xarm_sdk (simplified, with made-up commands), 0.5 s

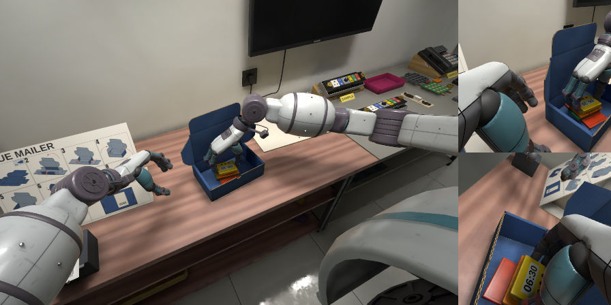R 689 120 63, 0 0 -100, 15 99 0, 67, tips 21 12 153, 30 98 154, 6 99 154. L 637 344 162, -1 -52 -85, -94 30 -17, 70, tips 22 -13 153, 30 -103 154, 6 -103 154. Base. Camera 138 332 697, 67 -28 -69, -42 -91 -4
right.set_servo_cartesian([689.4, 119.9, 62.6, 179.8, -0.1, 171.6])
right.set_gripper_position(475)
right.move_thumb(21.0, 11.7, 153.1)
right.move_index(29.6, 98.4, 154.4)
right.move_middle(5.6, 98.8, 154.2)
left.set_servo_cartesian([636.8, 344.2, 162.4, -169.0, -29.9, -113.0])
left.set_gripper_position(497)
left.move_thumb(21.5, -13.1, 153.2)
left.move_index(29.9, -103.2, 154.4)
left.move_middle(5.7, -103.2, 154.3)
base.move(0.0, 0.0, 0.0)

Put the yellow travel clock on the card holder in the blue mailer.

right.set_servo_cartesian([690.0, 119.2, 52.9, 179.4, 0.2, 171.6])
right.set_gripper_position(372)
right.move_thumb(21.1, 25.7, 152.6)
right.move_index(29.6, 89.9, 153.9)
right.move_middle(6.2, 94.0, 153.7)
left.set_servo_cartesian([636.8, 344.3, 162.4, -168.9, -29.9, -113.0])
left.move_thumb(21.6, -13.2, 153.1)
left.move_index(29.9, -102.3, 154.4)
left.move_middle(5.7, -103.1, 154.4)
base.move(-0.1, 0.0, 0.0)
